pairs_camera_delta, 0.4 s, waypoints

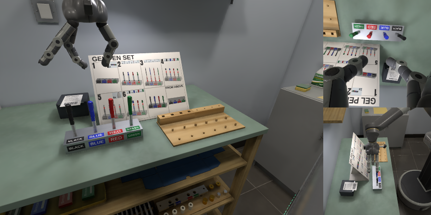R -210 -146 507, -2 89 46, -92 16 -35, 41, tips 0 -33 176, 30 125 157, 0 31 178, -30 124 157. Camera 389, 3 -89 -46

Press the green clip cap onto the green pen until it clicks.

position x=-1 y=-1 z=+0 rotation rx=+0.0 ry=+0.2 rz=+0.2 grip=+1 thumb thumb_x=+0 thumb_y=+0 thumb_z=+0 index index_x=+0 index_y=+0 index_z=+0 middle middle_x=+0 middle_y=+1 middle_z=+0 ring ring_x=+0 ring_y=+0 ring_z=+0
